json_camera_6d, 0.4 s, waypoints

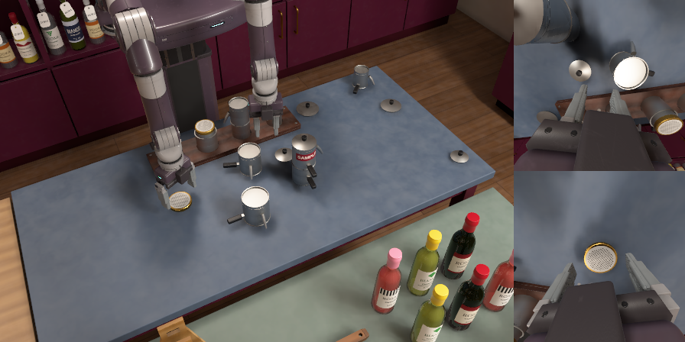R -225 64 1482, 5 69 72, -64 58 -51, 94. L 29 -122 1538, 4 69 72, -99 10 -4, 44. Base. Camera 1972, -5 -69 -73
{"right": {"position": [-0.225, 0.064, 1.482], "rotation": [0.769, 0.439, -0.465, -0.638, 0.578, -0.508], "gripper": 0.094}, "left": {"position": [0.029, -0.122, 1.538], "rotation": [0.094, 0.716, -0.692, -0.995, 0.095, -0.036], "gripper": 0.044}, "base": [0.000, 0.000, 0.000]}

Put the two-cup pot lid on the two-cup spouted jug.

{"right": {"position": [-0.220, 0.065, 1.483], "rotation": [0.769, 0.433, -0.470, -0.637, 0.580, -0.508], "gripper": 0.094}, "left": {"position": [0.082, -0.114, 1.548], "rotation": [0.094, 0.715, -0.693, -0.994, 0.102, -0.029], "gripper": 0.044}, "base": [0.000, 0.000, 0.000]}
